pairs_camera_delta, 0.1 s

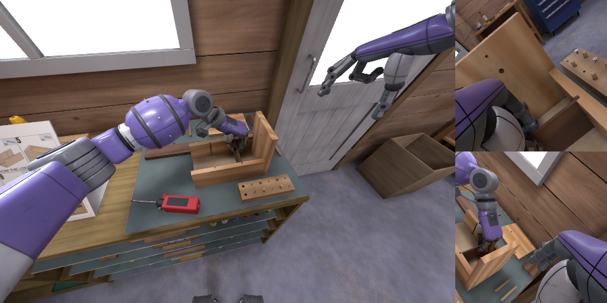R 249 -105 309, 0 65 76, -57 -62 53, 93, tips 15 -7 124, 24 101 125, 6 100 126, -10 41 66. L 32 -12 558, 4 63 78, -99 13 -5, 0, tips 15 -38 124, 23 -54 125, 7 -53 125, -10 -43 56. Base. Head 0 49. Camera 500, 0 -66 -75

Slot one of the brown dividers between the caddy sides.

R: thumb thumb_x=+0 thumb_y=+0 thumb_z=+0 index index_x=+0 index_y=+0 index_z=+0 middle middle_x=+0 middle_y=+0 middle_z=+0 ring ring_x=+0 ring_y=+0 ring_z=+0 | L: position x=+0 y=+0 z=+0 grip=-1 thumb thumb_x=+0 thumb_y=-1 thumb_z=+0 index index_x=+0 index_y=+1 index_z=+0 middle middle_x=+0 middle_y=+1 middle_z=+0 ring ring_x=+0 ring_y=+0 ring_z=+0 | base forward=+0 left=+0 turn_left=+0.0 | head pan=-0.2 tilt=-0.2
